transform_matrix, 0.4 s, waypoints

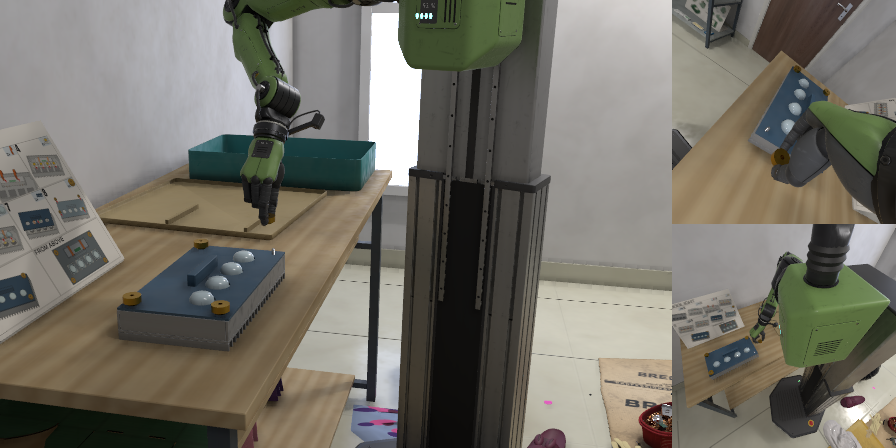R 227 -277 106, -8 -6 -100, 95 30 -9, 11, tips 15 29 124, 15 66 125, 7 45 63, -10 43 56. Base. Camera 1228 484 461, -82 -50 -28, -53 85 2
matrix: -0.305 0.949 -0.076 0.227 0.952 0.301 -0.059 -0.277 -0.033 -0.090 -0.995 0.106; gripper: 0.011; thumb: 0.015 0.029 0.124; index: 0.015 0.066 0.125; middle: 0.007 0.045 0.063; ring: -0.010 0.043 0.056
base: 0.000 0.000 0.000

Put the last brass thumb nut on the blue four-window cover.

matrix: -0.305 0.949 -0.076 0.227 0.952 0.301 -0.060 -0.276 -0.034 -0.091 -0.995 0.106; gripper: 0.000; thumb: 0.015 0.037 0.122; index: 0.016 0.057 0.123
base: 0.000 0.000 0.165
